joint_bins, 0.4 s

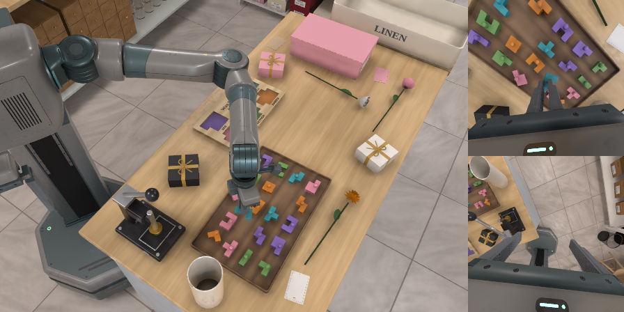R joints 119 15 -85 93 -61 100 -99, 521 1 401, 0 0 -100, 0 -100 0, 128. L joints 69 69 -68 96 82 -93 107, 567 515 80, 0 1 -100, 99 -16 0, 12. Torso joints 765. Base. Camera 1048 244 1142, -51 26 -82, 45 89 0

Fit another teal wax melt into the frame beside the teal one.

128 128 128 128 128 128 127 255 111 174 130 155 140 147 99 14 128 128 128 128
